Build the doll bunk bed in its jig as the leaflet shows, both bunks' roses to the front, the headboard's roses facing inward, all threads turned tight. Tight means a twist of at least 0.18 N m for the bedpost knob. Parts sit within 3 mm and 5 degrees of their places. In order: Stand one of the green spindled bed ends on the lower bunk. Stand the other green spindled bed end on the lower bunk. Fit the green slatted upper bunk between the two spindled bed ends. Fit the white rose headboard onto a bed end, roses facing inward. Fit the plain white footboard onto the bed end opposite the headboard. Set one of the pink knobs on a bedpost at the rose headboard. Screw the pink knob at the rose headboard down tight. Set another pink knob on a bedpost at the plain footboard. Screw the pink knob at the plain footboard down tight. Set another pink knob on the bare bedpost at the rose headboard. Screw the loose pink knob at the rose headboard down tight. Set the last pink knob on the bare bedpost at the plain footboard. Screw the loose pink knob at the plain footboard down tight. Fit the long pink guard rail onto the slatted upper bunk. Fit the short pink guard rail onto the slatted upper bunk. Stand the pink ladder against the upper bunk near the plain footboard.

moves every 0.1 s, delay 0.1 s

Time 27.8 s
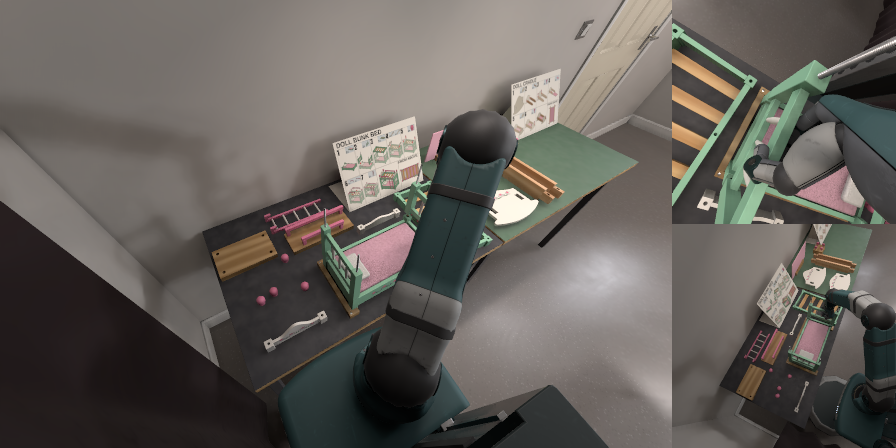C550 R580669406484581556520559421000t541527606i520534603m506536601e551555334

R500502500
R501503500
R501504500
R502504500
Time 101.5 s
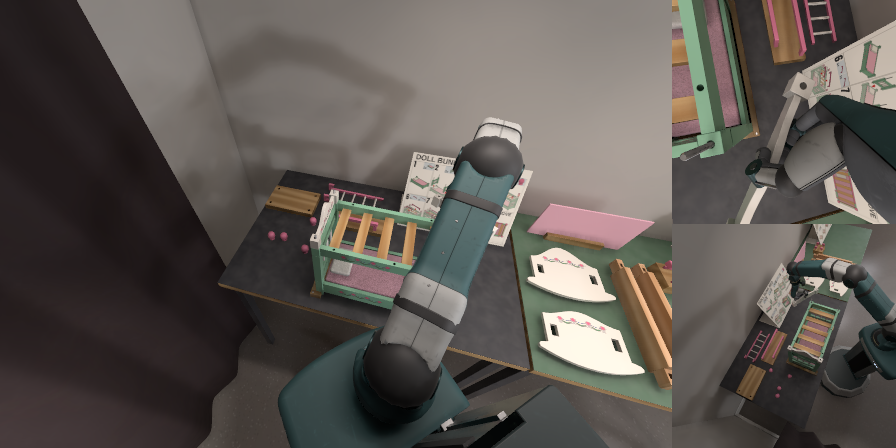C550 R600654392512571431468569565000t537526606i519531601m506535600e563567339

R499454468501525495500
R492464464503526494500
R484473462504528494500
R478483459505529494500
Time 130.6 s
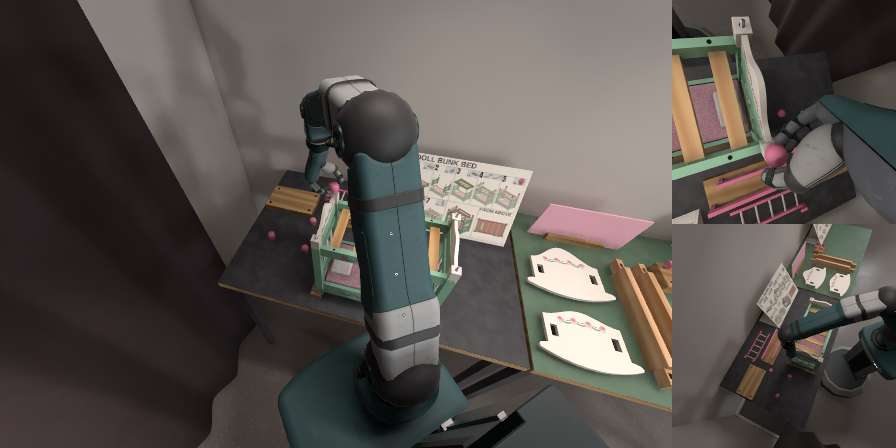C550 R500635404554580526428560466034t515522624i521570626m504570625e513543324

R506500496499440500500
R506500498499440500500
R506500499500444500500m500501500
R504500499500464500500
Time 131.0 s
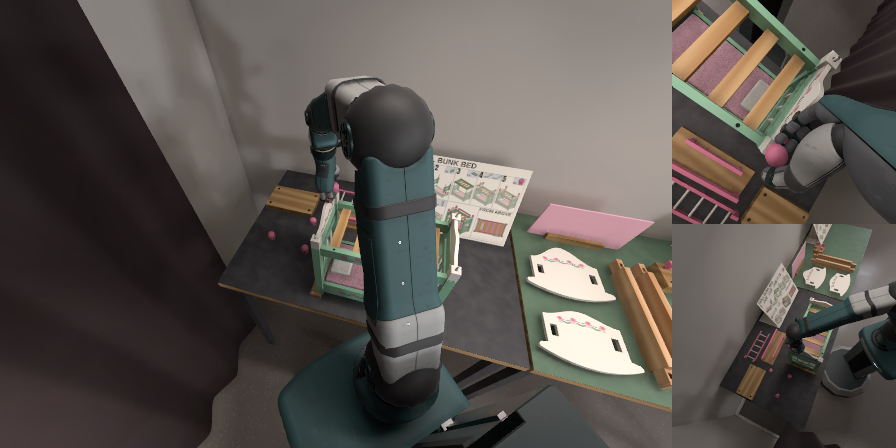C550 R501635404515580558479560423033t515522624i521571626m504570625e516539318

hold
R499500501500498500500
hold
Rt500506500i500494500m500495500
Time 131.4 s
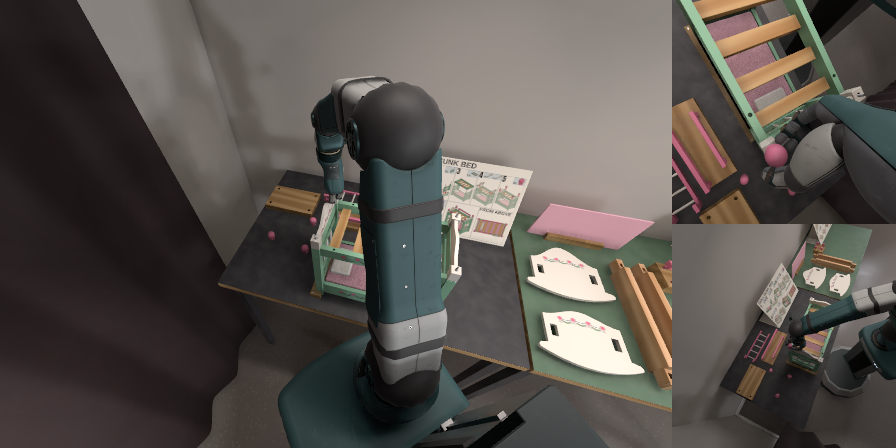C550 R501635403496580560505560420034t515522624i521571626m504571625e517538317

R500501500
R500502500500502500500t500505500i500499500m500495500
R499502501500503500500t500505500m500495500
R499503501500506500500t500504499i499494499m500499500
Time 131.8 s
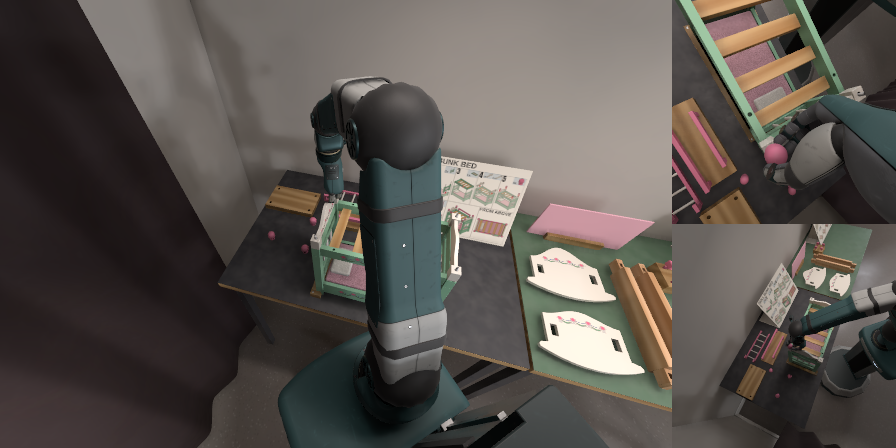C550 R501636403497580560504560420026t515527625i521568626m504567625e517539317

R498502500500514500500t501509498i499490498m500498499
R497501500500525500500t501511496i500490497
R496501501500540500500i500492498
R495500503500553500500t502513497i500491498m500496499
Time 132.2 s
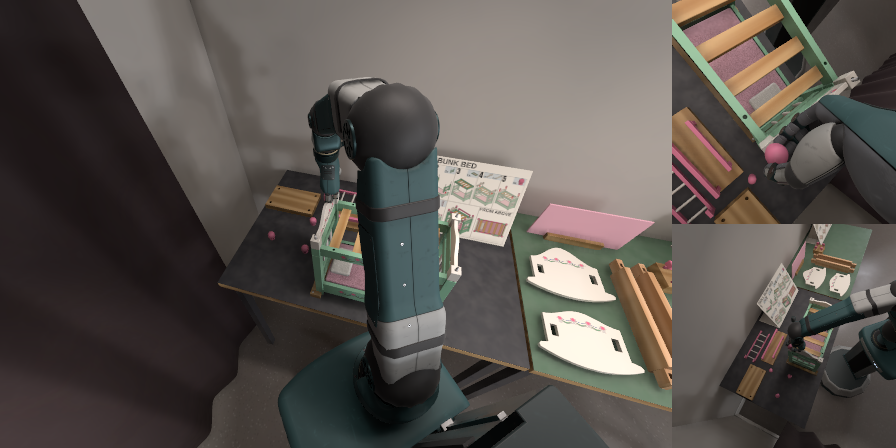C550 R501636404509580560488560421023t514528624i521566626m504565625e516539318

R494500504500559500500t503514497i499491498
R495500505500560500500t503515497i499490498
R497501506500561500500t503515496i499490497m501496498
R499501506501561500500t503516496i499489497m501495498
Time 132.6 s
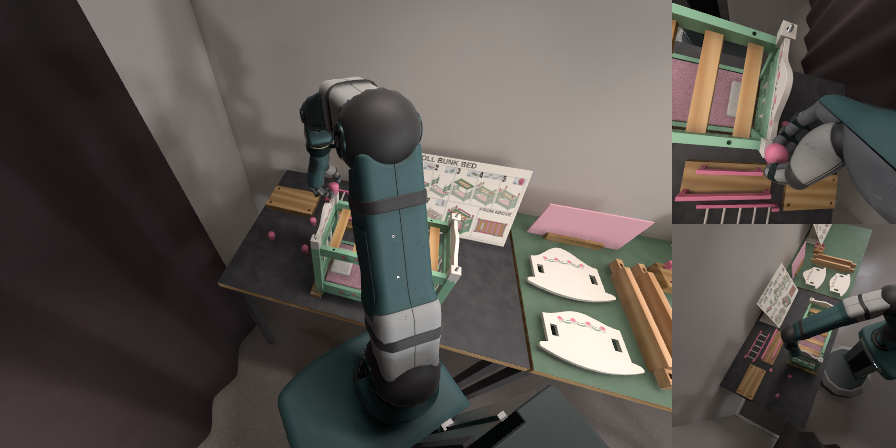C550 R500636404549580534435560454023t514528624i522566626m504565625e513543324

R500500507501561500500t503517495i499488496
R501500506500560500500
R502500506500560500500
R504500505501560500500
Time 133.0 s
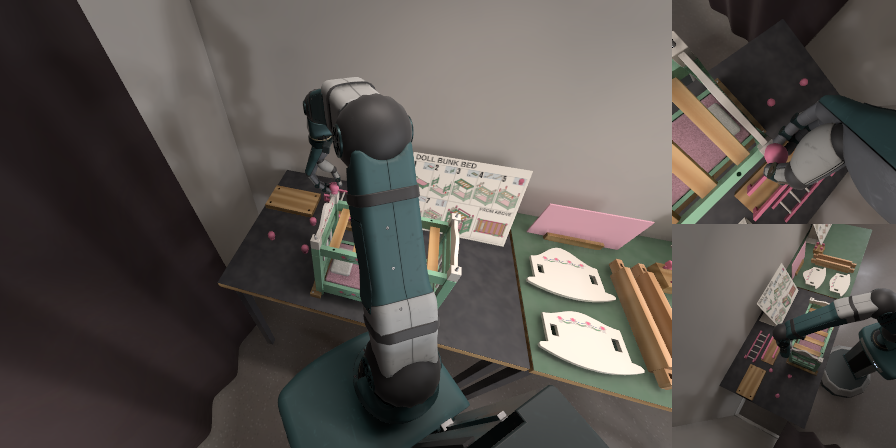C550 R500636405558580483423560521023t515528625i522565626m504565625e513547330

R505500504501561500500
R506500503500561500500
R506500502500560500500
R506500501500560500500
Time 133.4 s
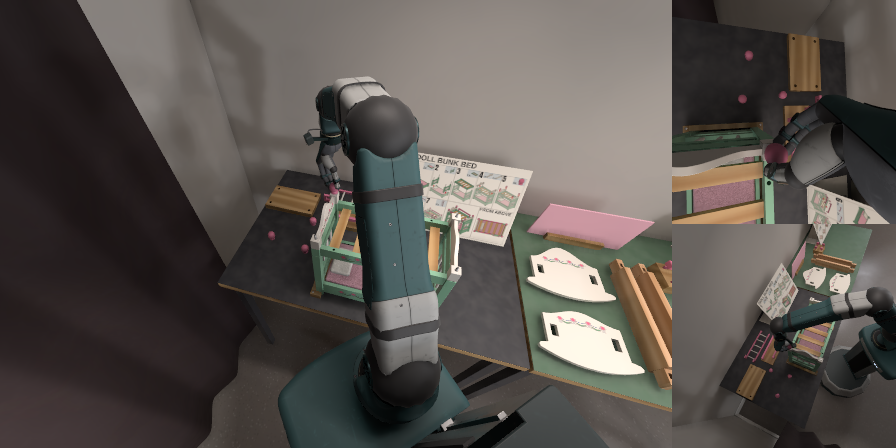C550 R501636405525580445467560573023t515528624i522565626m504565625e516549332

R506500500500561500500
R506500498500561500500
R506500497500561500500
R505500496500561500500
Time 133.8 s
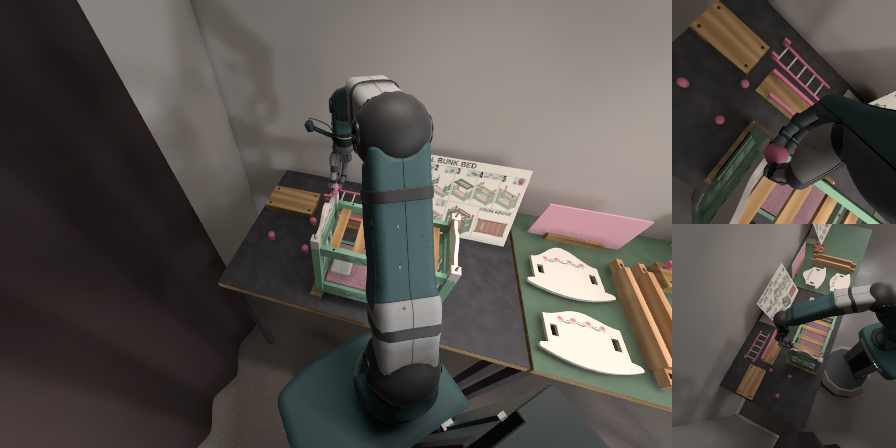C550 R501636405474580446535560572023t515528624i522565626m504565625e520546329

R504500495500561500500
R503500494500561500500
R501500494500560500500
R499500494499560500500
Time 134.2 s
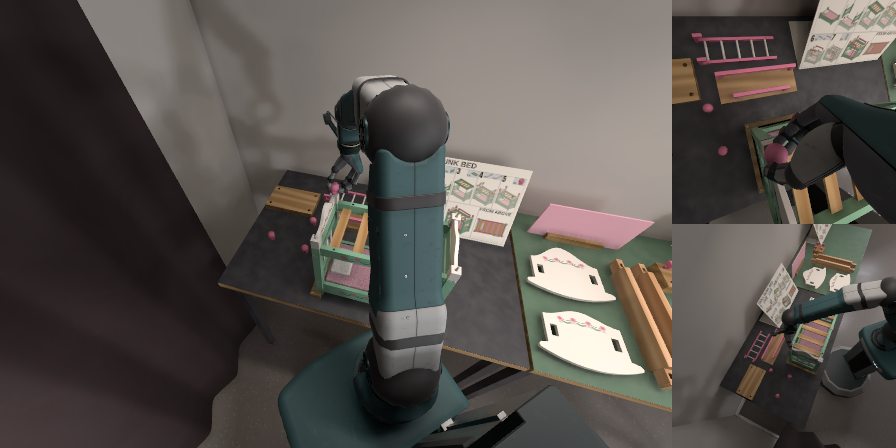C550 R502637405442580486577560520023t515528624i522565626m504565625e521541322

R498500494499561500500
R497500495500561500500
R496500495500561500500
R495500496499556500500
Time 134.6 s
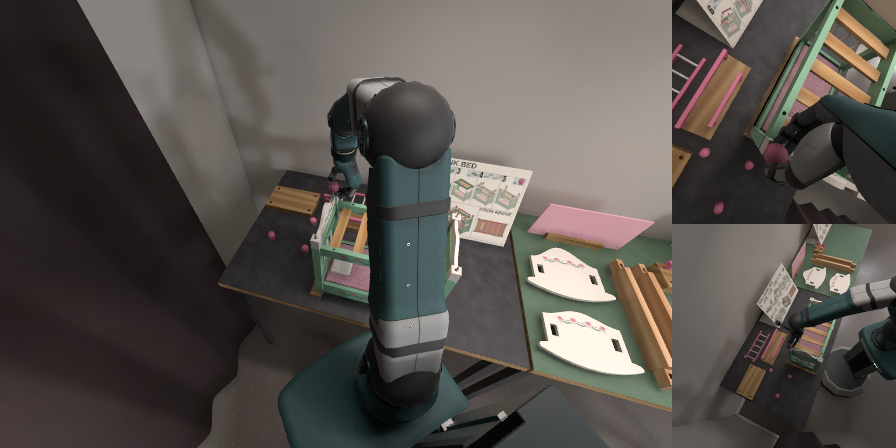C550 R502637404452580536564560453023t515528624i522565626m504565625e520538317

R497500498499536500500
R499500499500514500500
R500500500
hold
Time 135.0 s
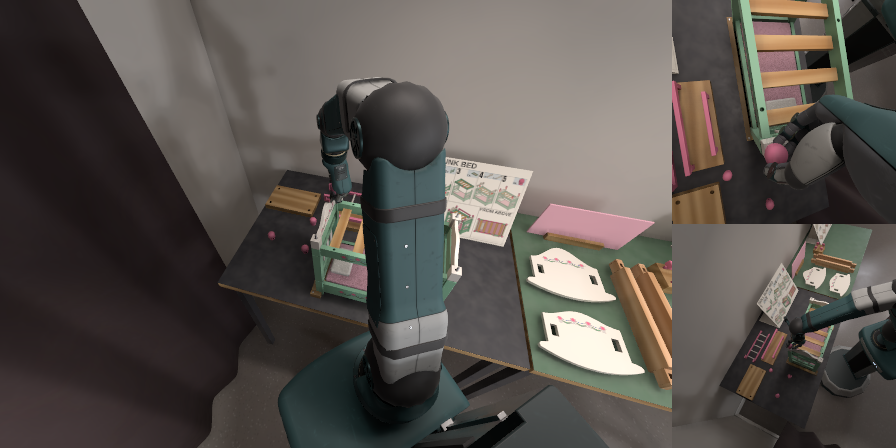C550 R501637404477580556531560426023t515528624i522565626m504565625e518538316

Rt503513497i499492498m500497499
R501499500500497500500t501504499i500497499m500499499
R502497500500493500500t500499500i500501500m500501500
R503496501500482500500t500497500i500503500m500503500
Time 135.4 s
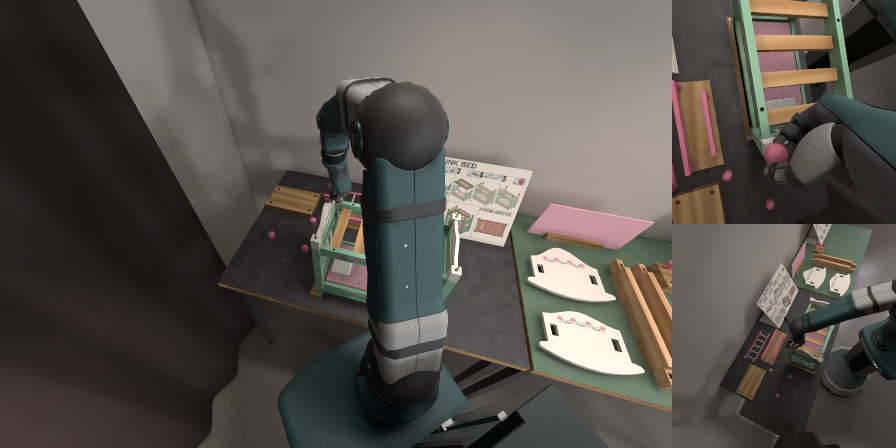C550 R501637404476580555532560427023t515527625i522566626m504565625e518538317

R503496502500470500500t500495500i500504500m500505500
R504497504500456500500m500504500
R504499506500446500500t500497500
R503500506501441500500
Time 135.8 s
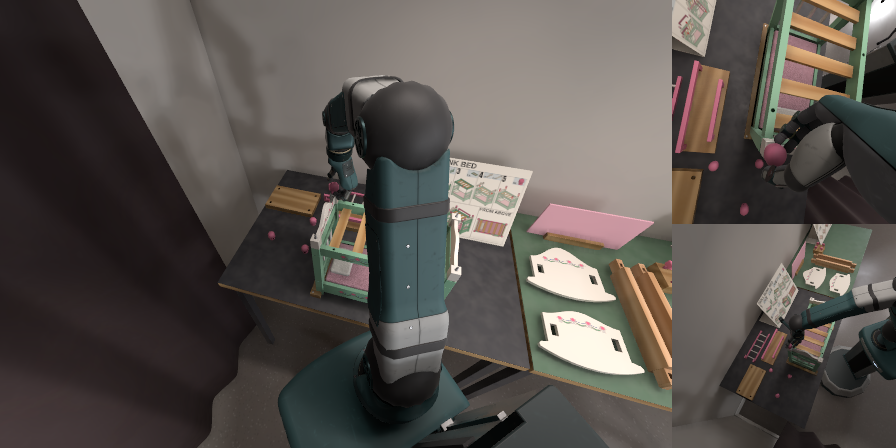C550 R502635404456580541558560445032t515523625i522571626m504570625e519538317

R501500506501440500500
R500500506500440500500
R498500507500440500500t500501500
R497501506500440500500
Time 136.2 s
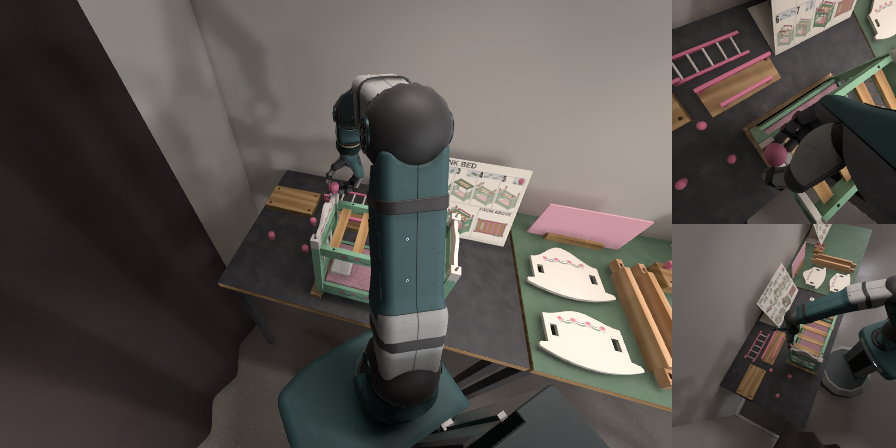C550 R502635405440580493579560508034t515522625i522571626m504570625e521541321

R496500505500440500500
R495500504501440500500i499500500
R494500503501440500500
R494500501500440500500
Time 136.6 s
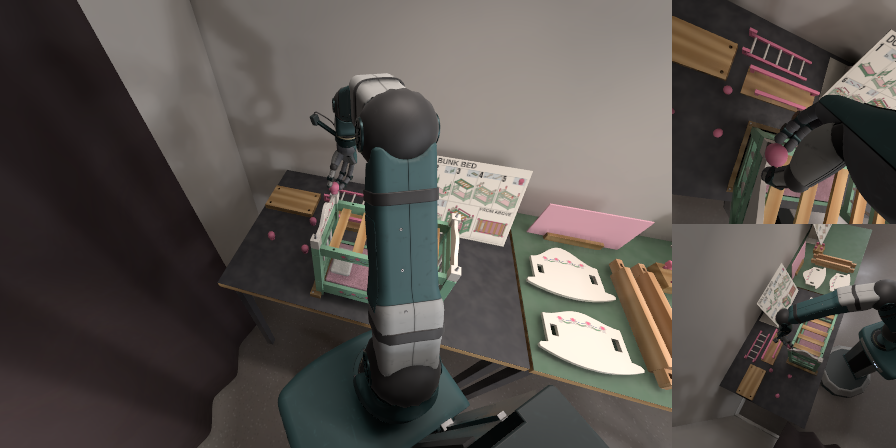C550 R501635405466580450545560566033t515523625i522571626m504570625e520545328

R494500500500440500500
R494500499500440500500
R494500498500440500500
R494500496500440500500
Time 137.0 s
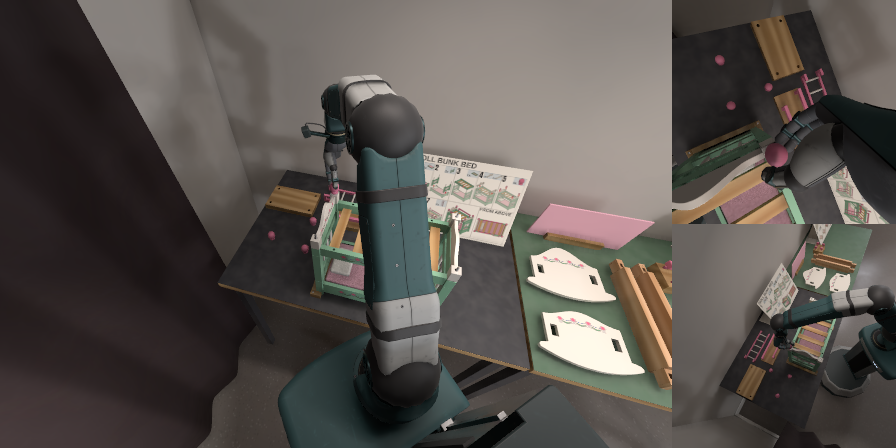C550 R501635405516580442478560577033t515523625i521571626m504570625e517548331

R495500495500440500500
R497500494500440500500
R499500493500440500500
R499499493500440500500
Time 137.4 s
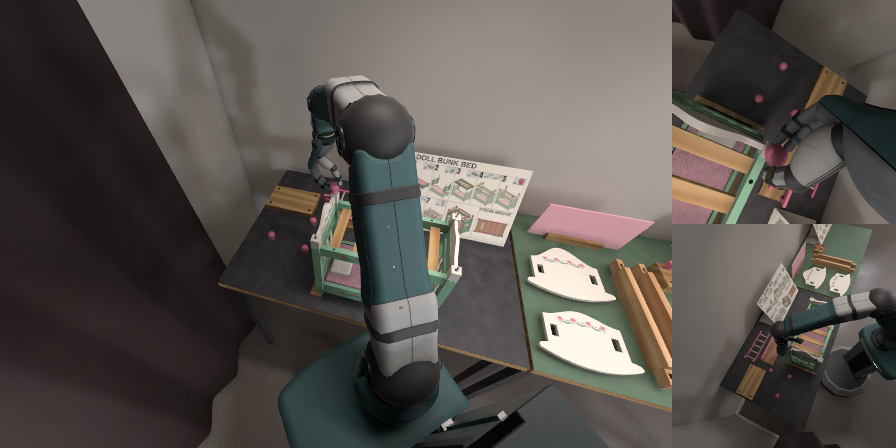C550 R500635405555580475427560534033t515523625i521571626m504570625e514547330

R501499494500440500500
R502500494499440500500
R503500494499440500500
R504500496500440500500
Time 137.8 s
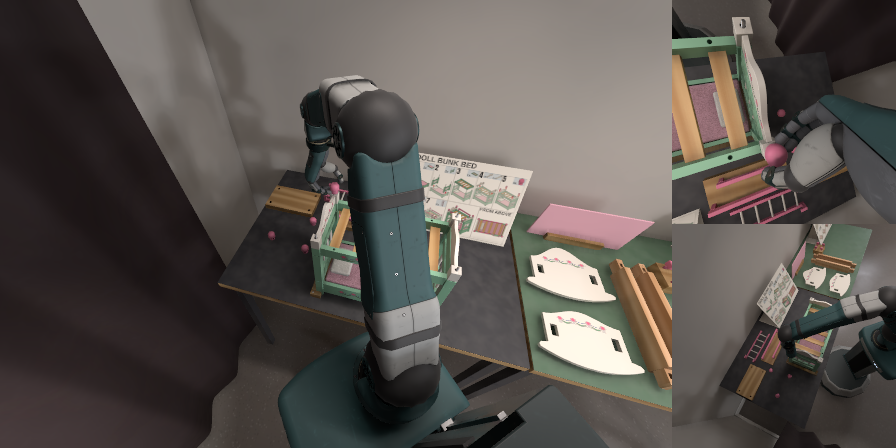C550 R500635404554580526428560466033t515523625i521571626m504570625e514543324

R506500497500440500500
R507500498500440500500
R506500499500444500500
R503499499500464500500
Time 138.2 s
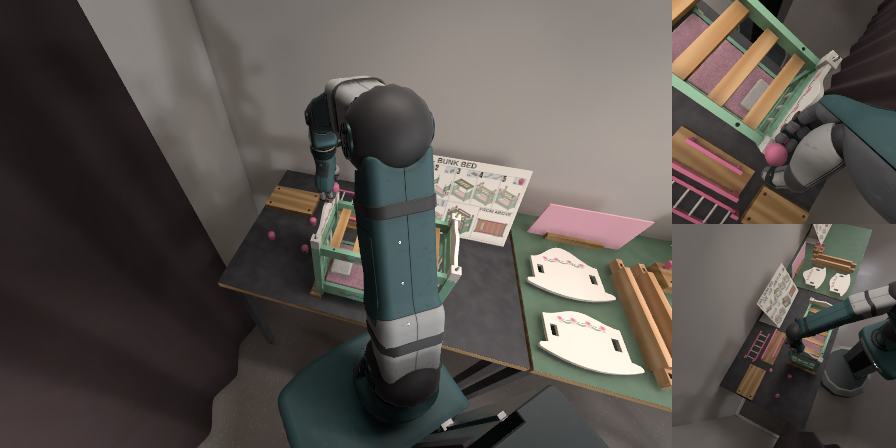C550 R501635404515580558479560423033t515523625i521571626m504570625e516539318

R501500499i500499499
R500500500500498500500m500501500
hold
hold
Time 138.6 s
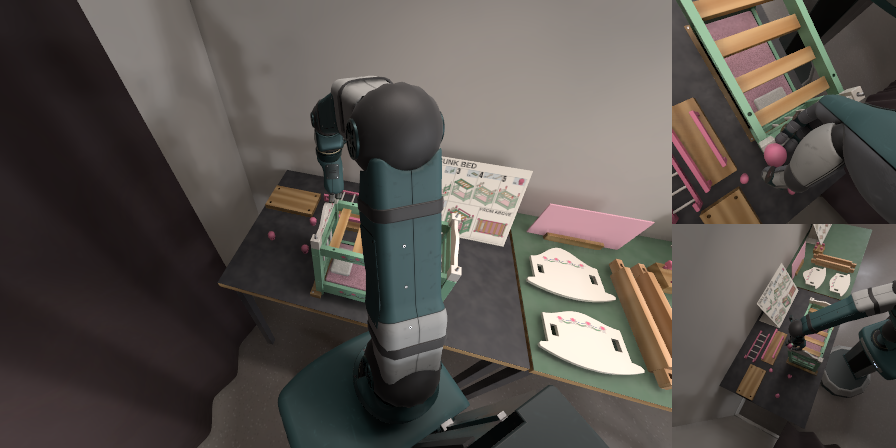C550 R501635403496580560505560420033t515523625i521571625m504571625e517538316

R500501501500501500500t500506500i500496500m500495500
R499502501
R499503500500503500500t500505500m500495500
R499502500500506500500t500505500i500502500m500501500
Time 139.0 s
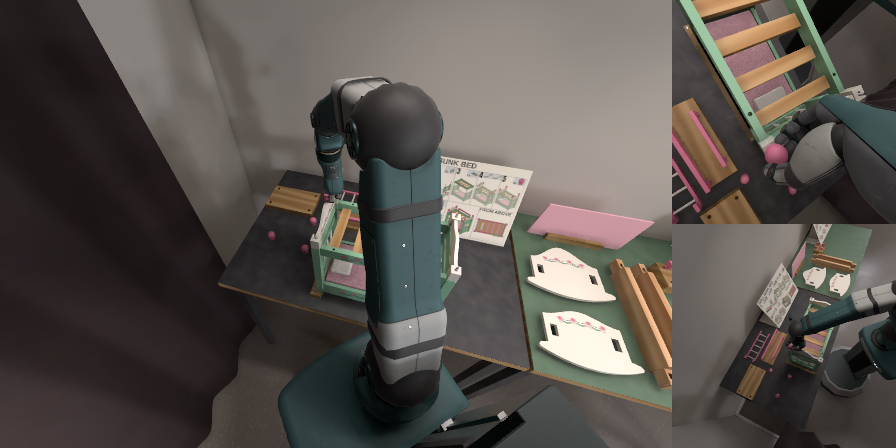C550 R501636404497580560504560420026t515527625i521569625m504567625e517539317

R498502500500515500500t500506498i500498499m500499499
R497502501500525500500t501511497i500493499m500497499
R495502501499540500500t502515495i500489497m500495498
R494501502500553500500i499490498
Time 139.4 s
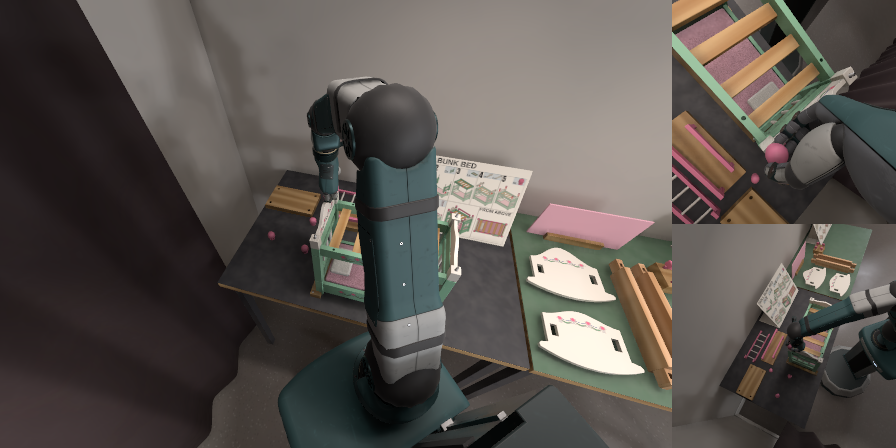C550 R501636404513580559482560422024t514529624i521568625m504566625e516539318

R494501504500560500500t503515496m500495499
R495501505500560500500
R496501506500560500500
R498501506500561500500
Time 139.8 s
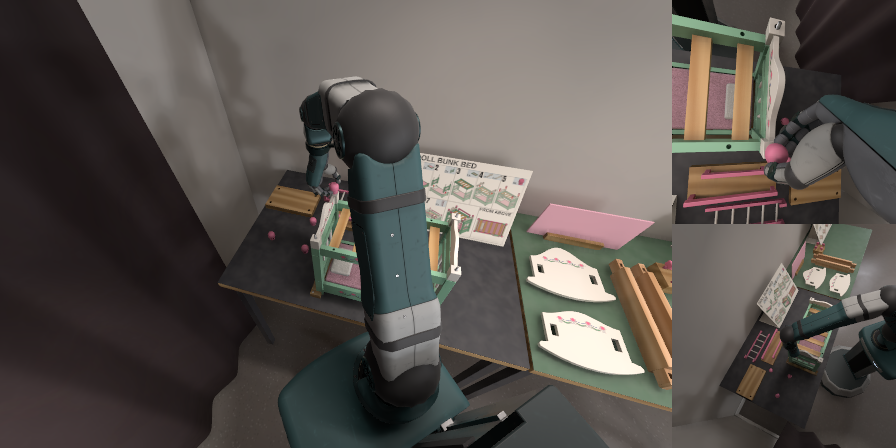C550 R500636404553580529430560461023t515529624i521567625m504565625e513543324

R500501507500561500500
R501501507501561500500
R502501507501560500500
R504501506500561500500
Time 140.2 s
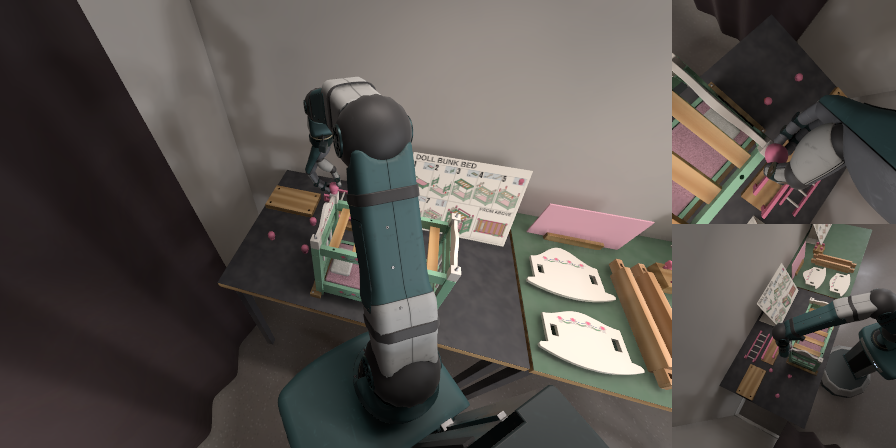C550 R500636405556580478426560529023t515528624i521567625m504565625e513547330

R505501505500561500500
R506501504501561500500
R507501502501560500500
R507501501500561500500
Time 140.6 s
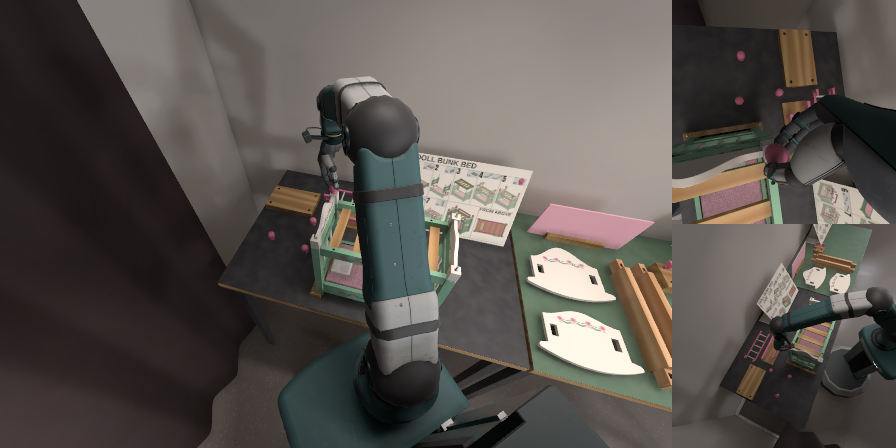C550 R500636405519580443475560576023t515528624i521567625m504565625e516549332

R507501500500560500500
R507501498500560500500
R506500496501561500500
R505501495500561500500
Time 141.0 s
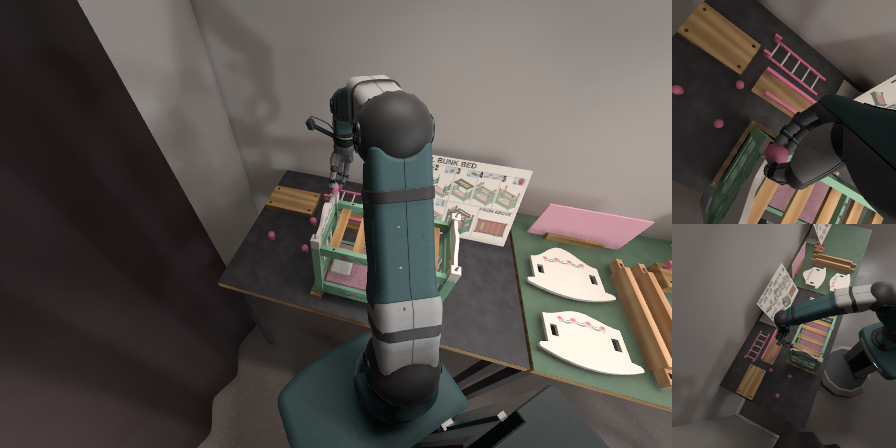C550 R501636405468580449542560568023t515528624i521567625m504565625e519546329

R504501494500561500500
R503501494500561500500
R501501493500561500500
R499501493500560500500
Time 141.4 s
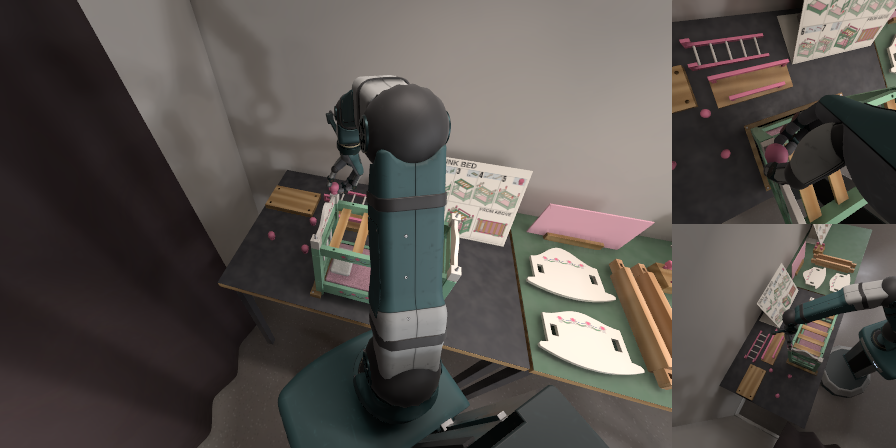C550 R502636405440580492579560511023t515528624i521567625m504565625e521541322

R498501494499561500500
R497500494499561500500
R496501495499560500500
R495501496500556500500
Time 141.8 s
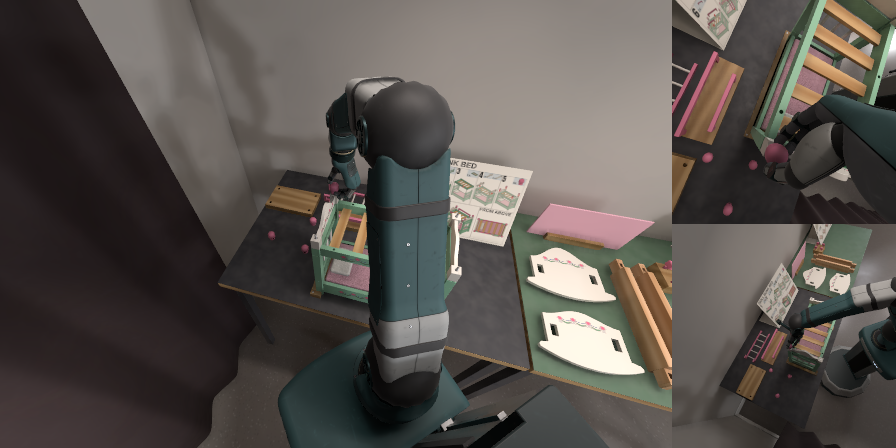C550 R502636404452580536564560453023t515528624i521567625m504565625e520538317

R496500498500536500500
R498500499499514500500
hold
hold
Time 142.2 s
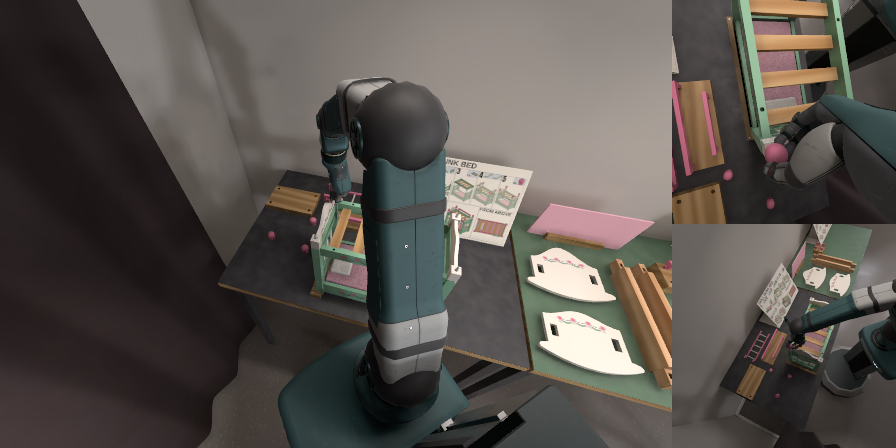C550 R501636404477580556531560426023t515528624i521567625m504565625e518538316

R501500500500497500500t501512497i500493498m501498499
R501499501500493500500t500504499i500498499m500499499
R502498501500482500500t500499500i500501500m500501500
R503497502500470500500t500497500i500503500m500503500
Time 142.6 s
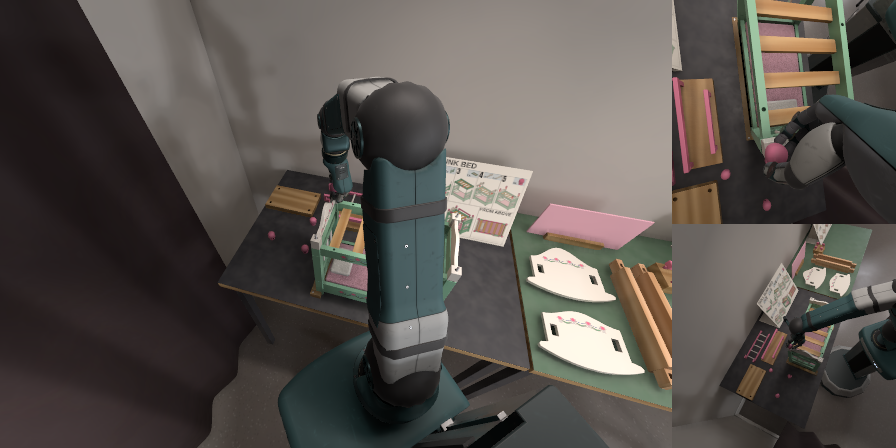C550 R501636404473580553536560429024t516528624i521569625m504566625e518538317

R504497504500457500500t500496500i500503500m500504500
R504499506500446500500
R503500507500441500500t500498500
R501500507500440500500t500498500i500499500m500501500
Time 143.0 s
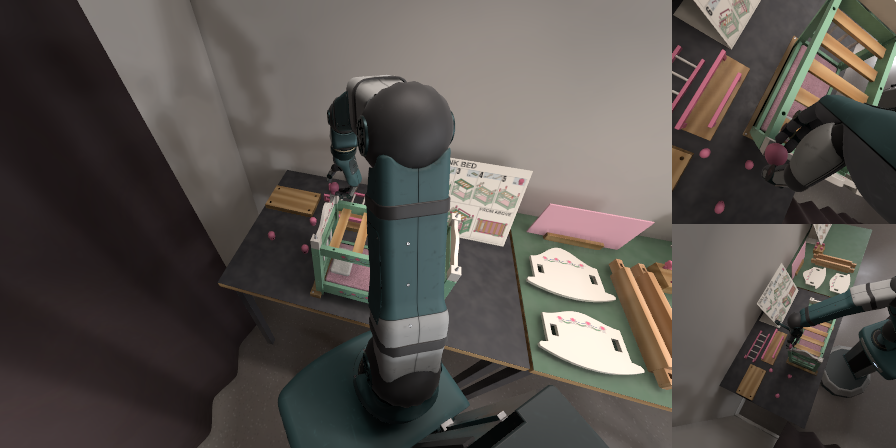C550 R502635404445580525572560466032t516524624i521572625m504570625e520539318

R500500506500440500500
R499500506501440500500
R498500506501440500500
R496500505500440500500
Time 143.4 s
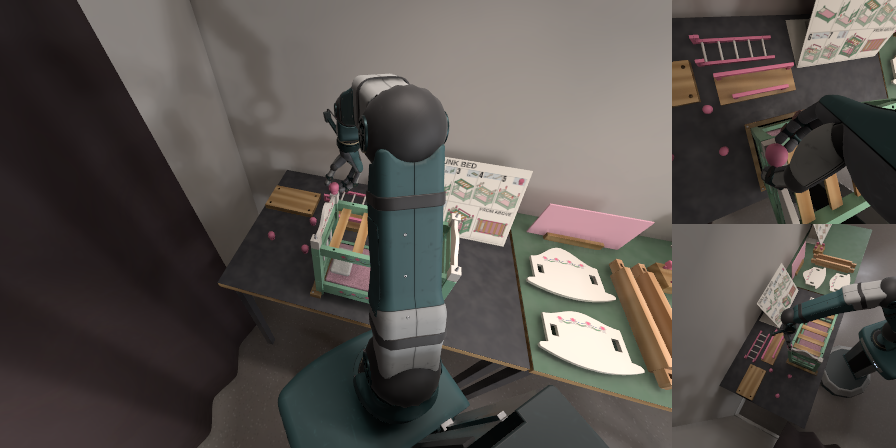C550 R502635405445580475572560534033t516523624i521571625m504570625e521542323

R495500504500440500500
R494501503500440500500
R494500501500440500500
R493500500500440500500
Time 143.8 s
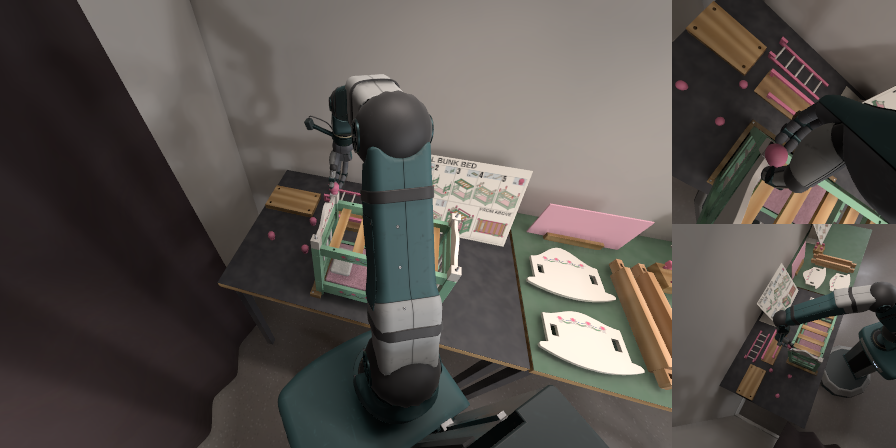C550 R501636405484580442521560577033t516523624i521571625m504570625e519546329

R493500499500440500500
R494500498500440500500
R495500496500440500500
R496500495500440500500t499500500
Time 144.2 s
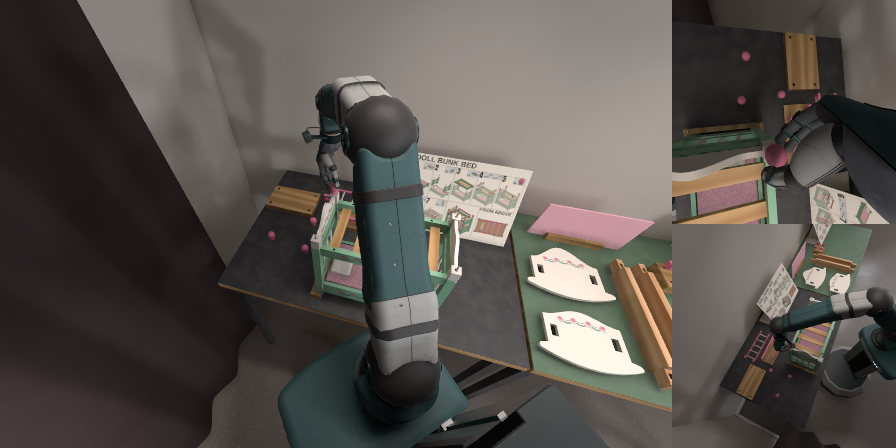C550 R500636405528580447462560570033t516523624i521571625m504570625e516549332

R497500494500440500500
R498500494500440500500
R499499493500440500500
R501499493500440500500
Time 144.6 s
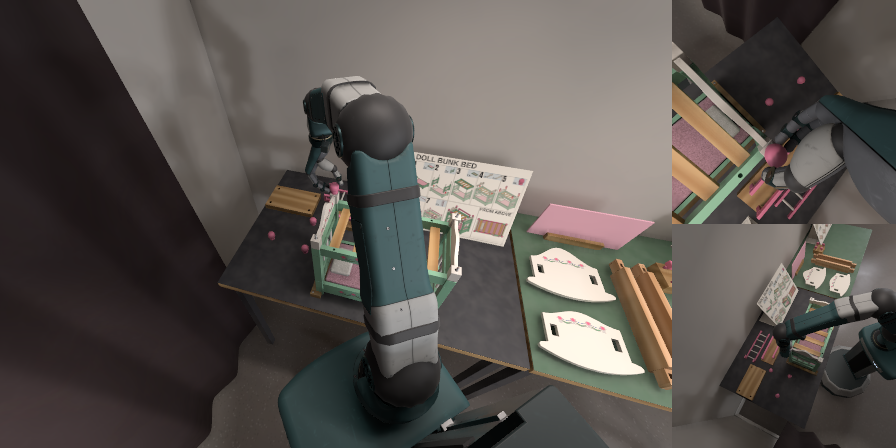C550 R500636405560580494421560508033t515523624i521571625m504570625e513547329

R502500494500440500500
R503500495500440500500
R505500496500440500500
R506500496499441500500
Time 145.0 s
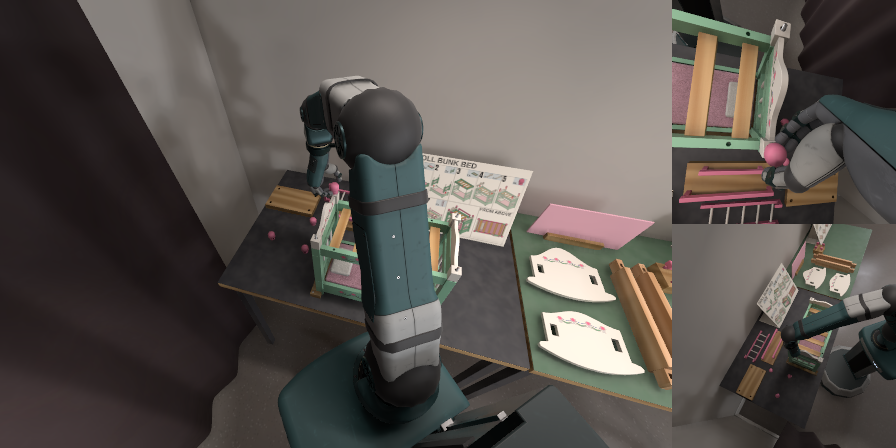C550 R500636404543580543443560445033t515523624i521571625m504570625e514542322

R506500497499441500500
R506500499500444500500
R504500500500464500500
R502500500500486500500m501502500
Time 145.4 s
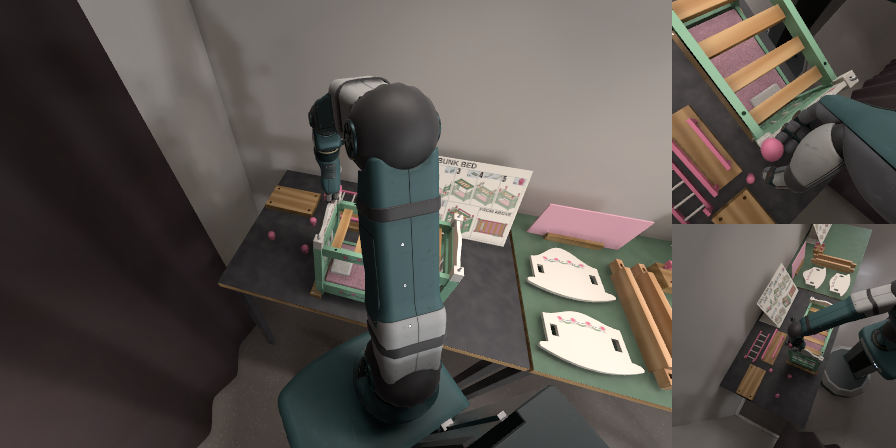C550 R501635404500580560500560420034t515523624i521573625m503569625e516539317

Ri500497500
hold
Rt500505500i500499500m501497501
R501502499m500496501
R500503500500501500500t500505500m500495500
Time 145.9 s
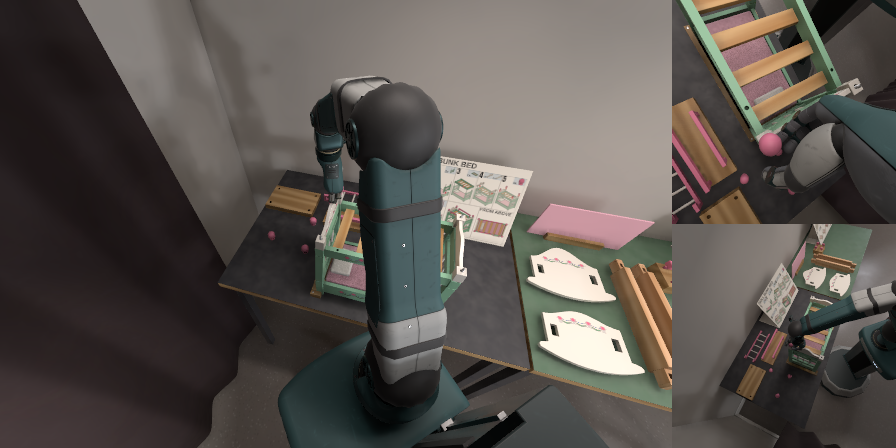C550 R501635404497580560505560420032t515524624i521574626m504568625e517539317

R500503500500503500500t500504500m500494500
R499502501500506500500t500501499i500497499m500498499
R498502501500514500500t501505499i500495499m500498499
R497501501500525500500t501509498i500494499
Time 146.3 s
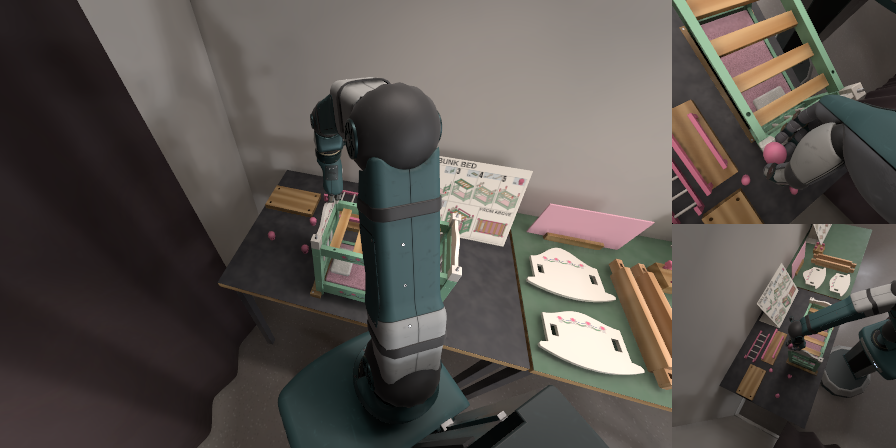C550 R501636404499580560501560420026t515527624i521572625m504564626e517539318

R496500501500540500500m500498499
R495500502500553500500t501507498m500498499
R494501503500559500500t502508498i499496499m500498499
R495501503500560500500t502509498i499495499m500498499
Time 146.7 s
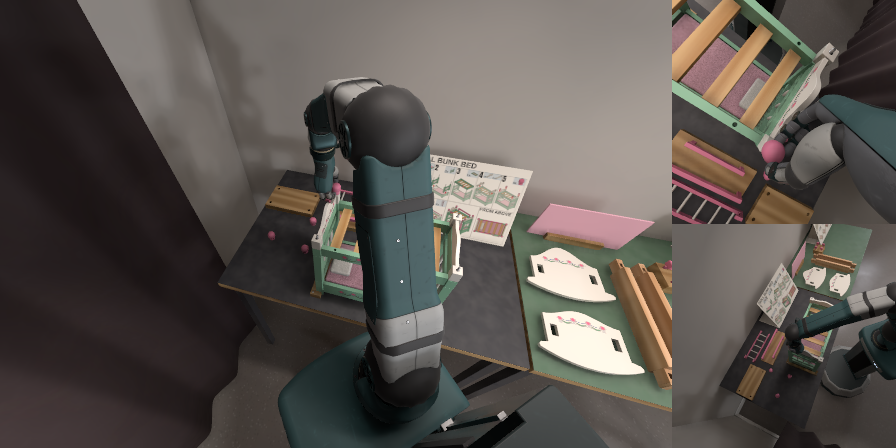C550 R501637404530580552460560431021t514530624i521568625m504562625e515541321

R497501504500561500500t503511497
R498501504500561500500t505513496i500497499m500498499
R499501504500560500500t506514497i500496499
R500501504500561500500t507512497
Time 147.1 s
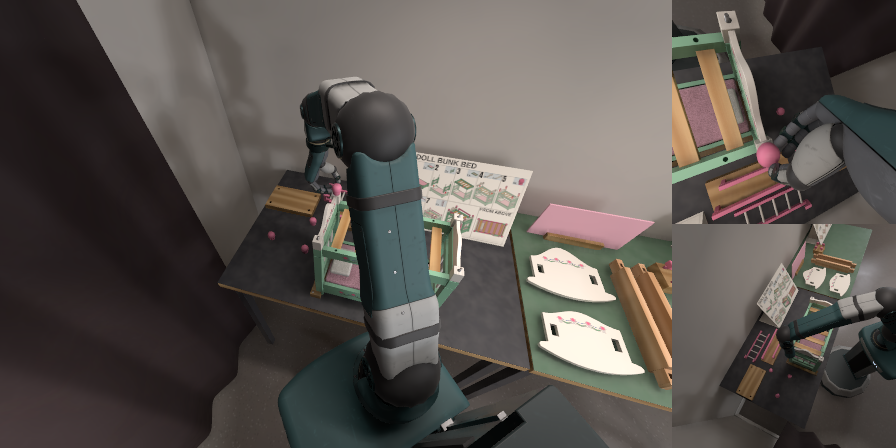C550 R500636405559580510421560486016t510531623i520564624m504560623e513545327

R502502503500561500500t508512497i500496499m500498500
R503503502500561500500t509506500i500500501m500499501
R505504501500561500500t509500501i500503501m500501501
R506504499500561500500i500501501m500501501
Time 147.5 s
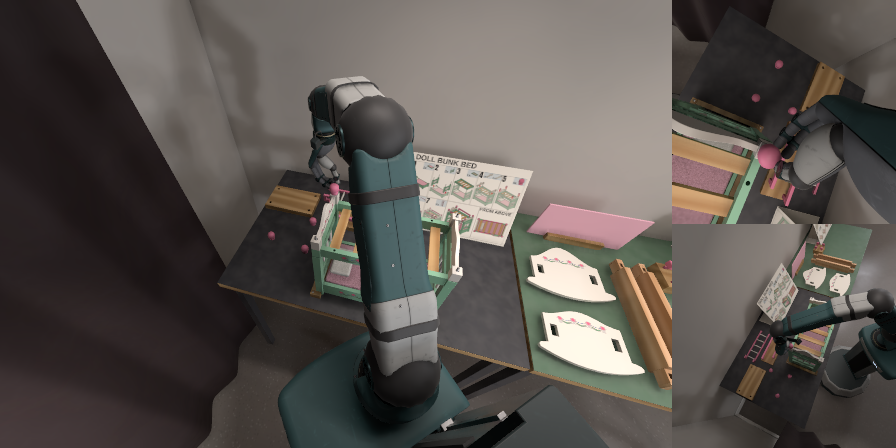C550 R500636406546580462439560552009t506536621i521562624m504558623e514549331

R506504498500560500500t510501501m500500501
R506501499500561500500t506503500i500496499m500499500
R507500498500561500500t503504500i500495499m500498500
R506500497500561500500t502505499i500495499
